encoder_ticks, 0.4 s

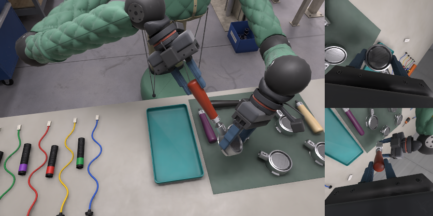R joints 70 54 -47 115 -109 76 -103, 811 -247 1107, 62 37 -69, 18 79 59, 29. L joints 65 2 -41 76 -123 92 65, 933 -174 987, 21 -51 -84, 16 -83 54, 69. Torso joints 563. Camera 1113 -421 1506, -55 16 -82, 31 95 -2
2846,2666,1508,3358,808,2907,878,29,2792,2073,1586,2915,645,3091,2785,69,563

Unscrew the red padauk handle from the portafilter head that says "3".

2886,2689,1454,3363,821,2869,285,0,2792,2072,1587,2913,648,3092,2785,59,563
